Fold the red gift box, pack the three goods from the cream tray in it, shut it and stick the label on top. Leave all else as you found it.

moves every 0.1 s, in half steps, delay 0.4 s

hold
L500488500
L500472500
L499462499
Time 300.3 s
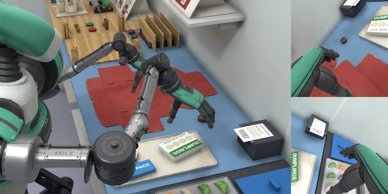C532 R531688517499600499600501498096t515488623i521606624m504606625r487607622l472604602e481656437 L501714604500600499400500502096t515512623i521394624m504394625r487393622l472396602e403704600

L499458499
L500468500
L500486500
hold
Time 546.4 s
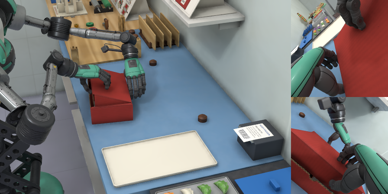C532 R451715613527595514588469536052t516513625i521579625m504581625r488575622l473576609e417686511 L484730627503599486480514597052t515486624i521420626m504420625r487419622l472417609e404686690

R485518493489496511500t500498500i500501500m500501500r500501500l500501500
R486520494490498515500t499498500r500502500l500502500
R492520497491500517500t499498500i500501500m500500499r500503500l500503500
R496518499494500514500t500497500i500501500m500501500r500504500l500503500
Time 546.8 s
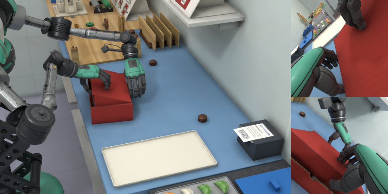C532 R451716612526596513589471536052t516514625i521580625m504582625r488575622l473576609e417686511 L484730627502599486480514597052t515486624i521420625m504420625r487419622l472417609e404686690

R497516500496500510500t500494500i500504500m500504500r500509500l500508500
R497516500t499496500i500505500r500510500l501507500
R499514499m500504501
R500512500i500501500m500504501 Li499500500
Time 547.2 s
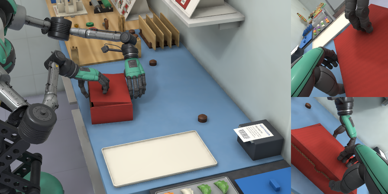C532 R448720611516598507590482539058t516511625i521583625m504584625r488577622l472579609e418686512 L484730627502599486480514597052t515486624i521420625m504420625r487419622l472417609e404686690

R500510500l500501500
hold
Rl500501500 Li500500501
Rm499503501l500502500
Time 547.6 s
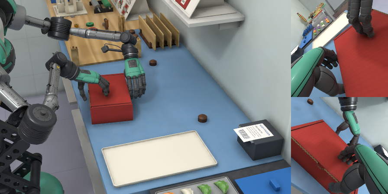C532 R447722611514599506591485539066t515507625i521588625m504587625r488587622l473586609e418686513 L484730627503599486480514597052t515486624i521420625m504420625r487419622l472417609e404686690

hold
Rl499501500 Li501500500
hold
R506496497t500504500i500495500m500497501r500496500l500497500e506490497 L500492500t500495500i501505499m500504500r500505500l500504500
R516476493t500509500i500489500m500490500r500490500l500492500 L500468500499498499500t500490500i500511500m500510500r500510500l500509500
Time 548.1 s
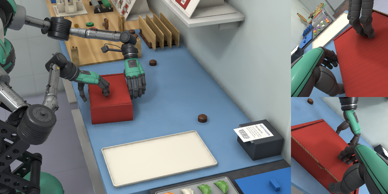C532 R447723611514599506591485539066t515507625i521587625m504588625r488587622l473589609e417687513 L484730627503599486480514597052t515486624i520420626m504420625r487419622l472417609e404686690

R533454485t500511500i500488500m500488500r500488500l500491500 L497440503497492497500t500488500i500512500m500512500r500512500l500511500
R550442465500502497500t500505500i500488500m500488499r500488500 L491416508496486499500t500489500i500512500m500512500r500512500l500511500
R564448446502504490500t500500499i500499500m500499500r500495500l500495499 L478412521493480498500t500496499i500503499m500501500r500506500
R572468433505506482500t500509498i500495499m500497499r500495500l500494499 L456434543492478497500t500501500i500502500m500501500r500502500l500501500
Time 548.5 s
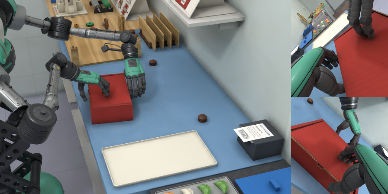C532 R448722611513599506591485539063t515508625i521585625m504587626r488585622l473586610e418686512 L484729627503599486479514597048t515484624i521422625m504422625r487421622l472419609e405686691

R567488432506510477500t500502500i500497500m500496500r500497500l500499500 L435464563492478497500t500497500i500502500m500503500r500502500l501502500e424500588
R552496444506510477500t500504500l500496500 L427484574493480498500t501492498i500505499m500504499e410496588
R539496457506508477500t500502501i500498501m500496501 L425492578494486500500t500499500i500501500m500501500
R535498461505508479500t500504500i500499500m500497500 L424496577496492501500t500499500i500501500m500501500l500501500
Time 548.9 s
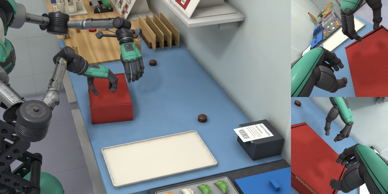C532 R460711602518598506591481537045t515515624i521574625m504576625r488573622l473577609e417679507 L481712630507598483468519593026t515473624i521434625m504432625r487434622l472432609e402683698

R535500461506508480500t500504500 L430498571497494500500t500492498i500504499m500502499
R536498462506510480500t500508499i500495499m500497499 L444498557t500501500i500499500m500499500
R536498462505510479500t499500500i499500500m500499500 L461500540t500495499i500503499m500501500
R536500462505508479500t499500500i500501500e483492486 L483500520t499505502i500497501m500500501
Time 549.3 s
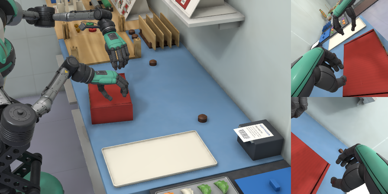C532 R472710590535593509588464530035t515521624i521570626m504571626r488570622l473572609e409676497 L465708646511597479457523587020t516470624i521436625m504435625r487436622l473433609e383683716

R542500454506510477500m500501500
R556498440507512470500
R567498429509514469500 Lt500501500
R572498425507512473500 L499500499
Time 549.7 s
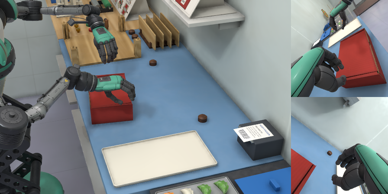C532 R480710582549587509584450522028t515525624i521568625m504569625r488570622l473572609e404675493 L455707657512597479455524586016t515467623i521438625m504435625r487436622l473433609e367678726

R575498425506510477500
R576496423505508482500
R576496423502506487500e504496501
R576494423502504493500e508494503
